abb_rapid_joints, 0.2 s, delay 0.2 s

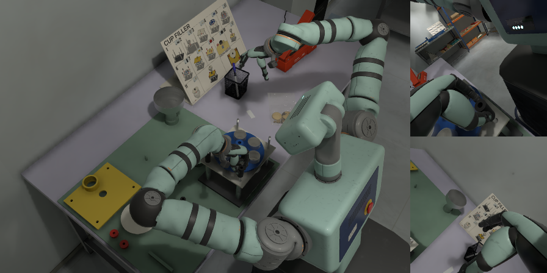R joints 151 93 -105 123 -111 90 -147, 475 -239 1096, 0 0 -100, 100 0 0, 81, tips 13 -10 103, 18 89 104, 3 90 105. L joints 114 58 -85 121 149 -61 -10, 337 15 940, -25 10 -96, 26 97 3, 6, tips 13 -26 104, 13 -53 105, 6 -37 53. Torso joints 149. Base. Camera -29 643 1993, 40 -49 -78, -78 -62 -1
T_ROB_R: MoveAbsJ [150.6,92.6,-104.5,122.8,-111.3,89.7,-146.9], vmax, fine, tool0;
T_ROB_R: g_MoveTo 80.6;
T_ROB_R: Set_thumb [12.6,-10.3,103.3];
T_ROB_R: Set_index [17.8,89.0,104.3];
T_ROB_R: Set_middle [3.4,89.6,105.3];
T_ROB_L: MoveAbsJ [113.8,57.6,-85.4,121.2,149.0,-60.5,-10.4], vmax, fine, tool0;
T_ROB_L: g_MoveTo 6.3;
T_ROB_L: Set_thumb [13.0,-26.1,104.2];
T_ROB_L: Set_index [12.8,-52.6,105.1];
T_ROB_L: Set_middle [5.9,-37.5,52.8];
Set_torso [149.2];
Set_base [0.0,0.0,0.0];

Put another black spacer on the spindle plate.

T_ROB_R: MoveAbsJ [150.6,92.7,-104.5,122.9,-111.3,89.8,-146.9], vmax, fine, tool0;
T_ROB_L: MoveAbsJ [112.6,57.1,-86.0,121.6,147.0,-59.4,-10.6], vmax, fine, tool0;
T_ROB_L: g_MoveTo 0.0;
T_ROB_L: Set_thumb [13.8,-35.5,101.4];
T_ROB_L: Set_index [14.0,-44.5,102.8];
T_ROB_L: Set_middle [5.8,-37.5,52.8];
